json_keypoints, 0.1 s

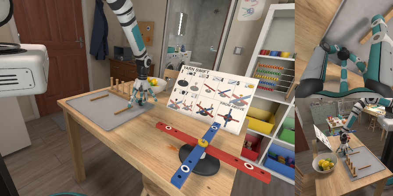R 609 236 789, 0 0 -100, -5 100 0, 30, tips 0 -24 146, 98 -32 141, 13 18 146, -13 18 146, -98 -32 141. Base. Camera 198 -474 1175, 50 77 -40, 85 -51 8
{"arm": {"points": [609.4, 235.6, 908.9, 610.2, 211.0, 788.9, 607.5, 260.6, 789.0], "thumb": [0.0, -23.6, 145.9], "index": [97.8, -32.1, 140.7], "middle": [12.8, 18.0, 145.9], "ring": [-13.2, 18.4, 146.3], "little": [-97.7, -31.9, 141.1]}, "base": [0.0, 0.0, 0.000]}

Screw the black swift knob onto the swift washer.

{"arm": {"points": [609.5, 236.0, 942.7, 609.9, 218.7, 822.7, 608.0, 253.5, 822.7], "thumb": [0.0, -12.7, 140.7], "index": [92.3, -30.6, 143.7], "middle": [8.1, 11.3, 142.0], "ring": [-7.2, 10.0, 141.6], "little": [-93.9, -30.3, 143.3]}}
